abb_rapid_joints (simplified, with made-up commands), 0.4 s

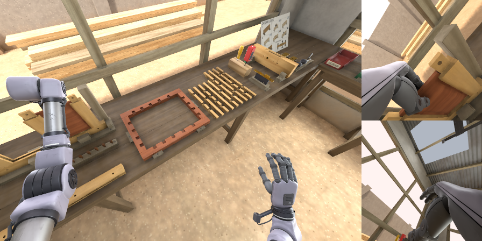R joints -39 29 134 57 32 -40, 398 -329 230, 99 0 -17, 17 0 99, 79, tips 15 0 124, 25 93 125, 5 94 125, -15 94 122, -37 92 108. L joints 61 19 50 -9 -76 6, 692 540 257, -8 22 -97, -90 -43 -2, 11, tips 15 -26 124, 21 -53 126, 5 -52 125, -11 -49 121, -28 -49 109. Torso joints 428. Base. Head -3 54. Camera 233 -4 752, 59 -3 -81, -5 -100 0
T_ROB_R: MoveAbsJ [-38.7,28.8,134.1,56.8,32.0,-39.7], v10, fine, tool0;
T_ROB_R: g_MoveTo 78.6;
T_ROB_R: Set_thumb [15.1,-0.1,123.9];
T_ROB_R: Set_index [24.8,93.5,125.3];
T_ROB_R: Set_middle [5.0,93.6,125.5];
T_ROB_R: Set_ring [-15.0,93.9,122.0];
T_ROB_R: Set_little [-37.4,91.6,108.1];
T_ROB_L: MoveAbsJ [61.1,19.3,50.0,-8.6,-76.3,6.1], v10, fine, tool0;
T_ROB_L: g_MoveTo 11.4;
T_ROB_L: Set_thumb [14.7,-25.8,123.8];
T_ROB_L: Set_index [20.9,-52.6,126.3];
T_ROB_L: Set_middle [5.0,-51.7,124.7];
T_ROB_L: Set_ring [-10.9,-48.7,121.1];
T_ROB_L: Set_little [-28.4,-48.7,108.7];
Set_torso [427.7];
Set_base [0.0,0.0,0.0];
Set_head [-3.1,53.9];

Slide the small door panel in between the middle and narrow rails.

T_ROB_R: MoveAbsJ [-38.7,28.9,134.2,56.9,32.0,-39.8], v10, fine, tool0;
T_ROB_R: g_MoveTo 78.9;
T_ROB_R: Set_thumb [15.5,-0.5,123.9];
T_ROB_R: Set_index [24.8,94.0,125.3];
T_ROB_R: Set_middle [5.0,94.1,124.7];
T_ROB_R: Set_ring [-14.9,93.7,122.0];
T_ROB_R: Set_little [-38.0,92.7,107.7];
T_ROB_L: MoveAbsJ [61.1,19.2,49.8,-9.0,-76.2,6.6], v10, fine, tool0;
T_ROB_L: g_MoveTo 22.0;
T_ROB_L: Set_thumb [15.0,-22.4,123.1];
T_ROB_L: Set_index [22.3,-64.1,125.1];
T_ROB_L: Set_middle [5.0,-61.3,124.6];
T_ROB_L: Set_ring [-11.5,-56.7,121.1];
T_ROB_L: Set_little [-30.1,-56.7,108.7];
Set_base [-0.1,0.1,0.0];
Set_head [-3.2,53.9];
